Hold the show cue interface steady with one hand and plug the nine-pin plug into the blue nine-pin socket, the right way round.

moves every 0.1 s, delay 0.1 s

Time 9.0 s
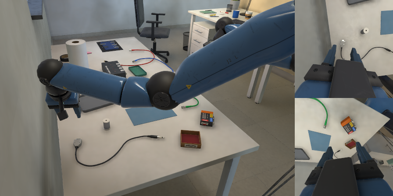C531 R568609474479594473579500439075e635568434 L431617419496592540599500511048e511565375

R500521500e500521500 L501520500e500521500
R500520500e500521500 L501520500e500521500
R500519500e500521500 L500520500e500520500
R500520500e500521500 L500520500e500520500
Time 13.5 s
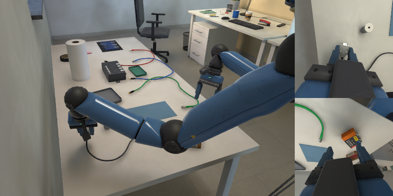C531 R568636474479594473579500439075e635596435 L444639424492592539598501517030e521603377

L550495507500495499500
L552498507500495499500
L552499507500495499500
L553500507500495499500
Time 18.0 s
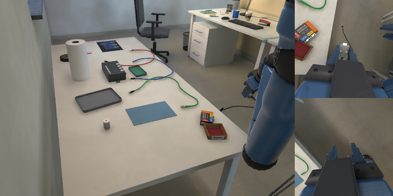C531 R654631520491593536597516484047e674615430 L613621465498585553590478538030e589623379

R553502511500494493500 L536532490492500507500
R552501511501494493500 L535531490492501507500
R545501510501495493500 L531527491493501506500
R536500508500496494500 L526522492494500504500
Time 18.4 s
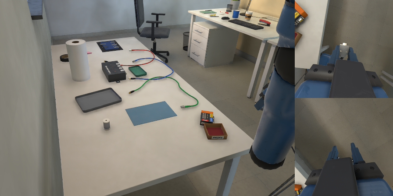C531 R677632525497593536600505493044e681614432 L628635461488589543592494539030e595622380

R520500505 L515513495497500502500
R506500501 L505505498499500501500
R500499500
L500499500
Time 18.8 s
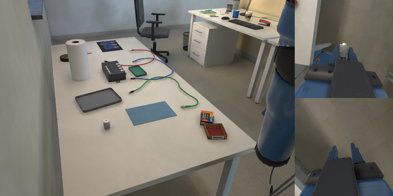C531 R687633527501594535600500497044e684613434 L636642459483591538592500540030e598621381

hold
hold
hold
hold
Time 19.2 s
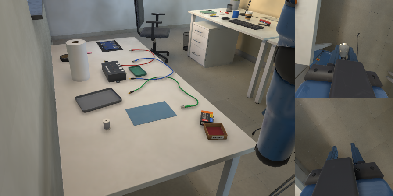C531 R687633527501593536600500497044e684613434 L636641459483591538592500540030e598621381

hold
hold
hold
hold
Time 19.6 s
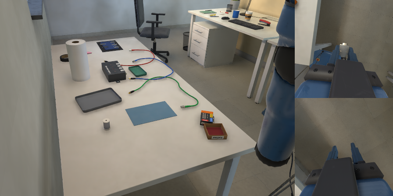C531 R687633527501593536600500497044e684613434 L636641459483591538592500540030e598621381

hold
hold
hold
hold
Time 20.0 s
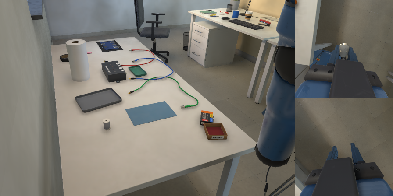C531 R687633527501593536600500497044e684613434 L636641459483591538592500540030e598621381

hold
hold
hold
hold
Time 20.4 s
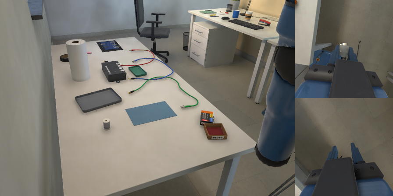C531 R687633527501593536600500497044e684613434 L636641459483591538592500540030e598621381

hold
hold
hold
hold
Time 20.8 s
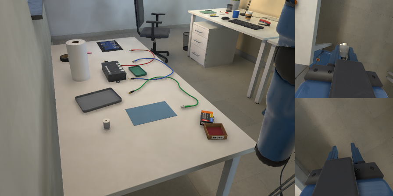C531 R687633527501593536600500497044e684613434 L636641459483591538592500540030e598621381

hold
hold
hold
hold
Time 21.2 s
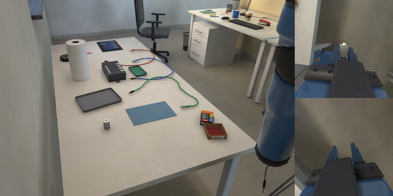C531 R687633527501593536600500497044e684613434 L636641459483591538592500540030e598621381

hold
hold
hold
hold
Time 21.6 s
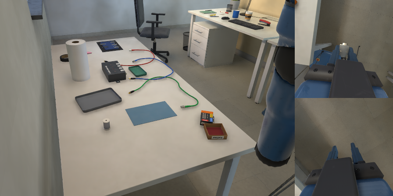C531 R687633527501593536600500497044e684613434 L636641459483591538592500540030e598621381

hold
hold
hold
hold
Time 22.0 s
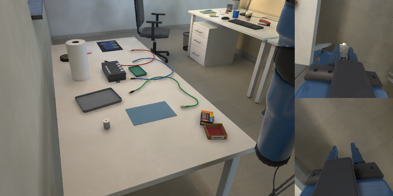C531 R687633527501593536600500497044e684613434 L636641459483591538592500540030e598621381

hold
hold
hold
hold
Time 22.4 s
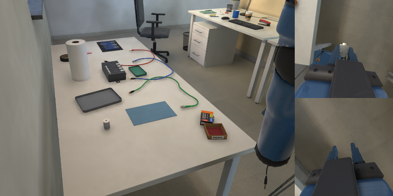C531 R687633527501593536600500497044e684613434 L636641459483591538592500540030e598621381

hold
hold
hold
hold
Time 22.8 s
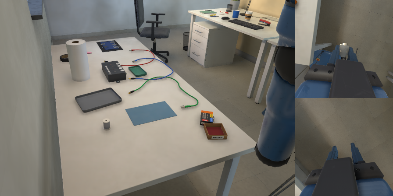C531 R687633527501593536600500497044e684613434 L636641459483591538592500540030e598621381

hold
hold
hold
hold
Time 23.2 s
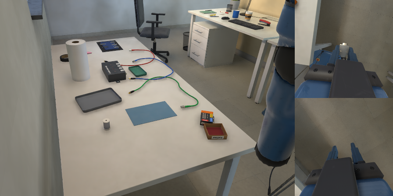C531 R687633527501593536600500497044e684613434 L636641459483591538592500540030e598621381

hold
hold
hold
hold
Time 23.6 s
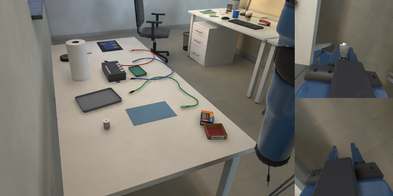C531 R687633527501593536600500497044e684613434 L636641459483591538592500540030e598621381

hold
hold
hold
hold
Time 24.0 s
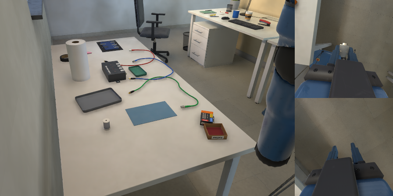C531 R687633527501593536600500497044e684613434 L636641459483591538592500540030e598621381

hold
hold
hold
hold
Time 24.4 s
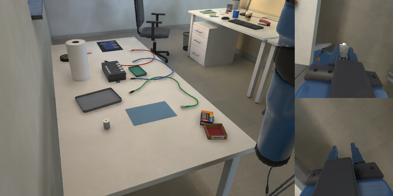C531 R687633527501593536600500497044e684613434 L636641459483591538592500540030e598621381

hold
hold
hold
hold
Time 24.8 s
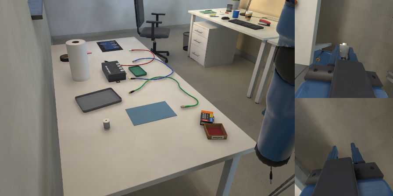C531 R687633527501593536600500497044e684613434 L636641459483591538592500540030e598621381

hold
hold
hold
hold
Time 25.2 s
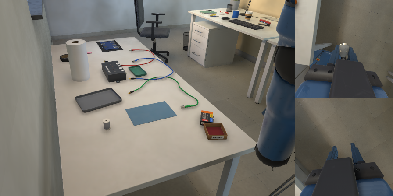C531 R687633527501593536600500497044e684613434 L636641459483591538592500540030e598621381

hold
hold
hold
hold
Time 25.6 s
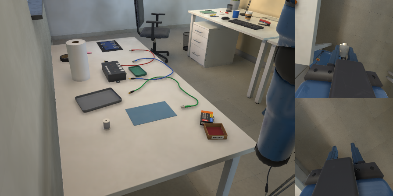C531 R687633527501593536600500497044e684613434 L636641459483591538592500540030e598621381

hold
B500499502
B499494507
B498488515
